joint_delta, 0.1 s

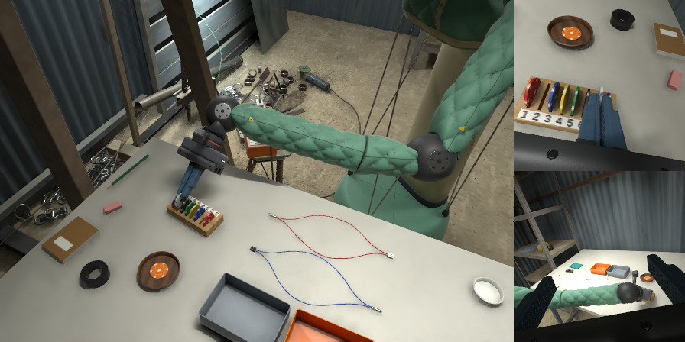R joints 40 47 -24 118 -69 48 -34, 725 -153 498, 25 97 -7, 97 -25 -1, 110. L joints 39 18 -40 80 -11 -79 -113, 987 215 62, 66 43 -62, 55 -84 0, 2. Torso joints 771. Camera 1058 829 735, -27 -65 -71, -93 38 1

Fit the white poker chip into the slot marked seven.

L499500500500500501501498
